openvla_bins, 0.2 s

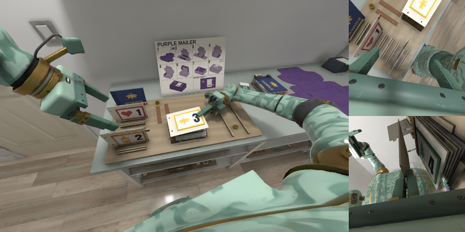R 113 -3 516, -80 53 -28, 13 61 78, 4. L -183 -15 318, 40 37 84, 51 67 -54, 110. Base. Head -21 51. Camera 505, 0 -63 -78

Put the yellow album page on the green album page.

129 133 134 128 128 128 0 128 128 128 128 128 128 255 128 128 128 128 128
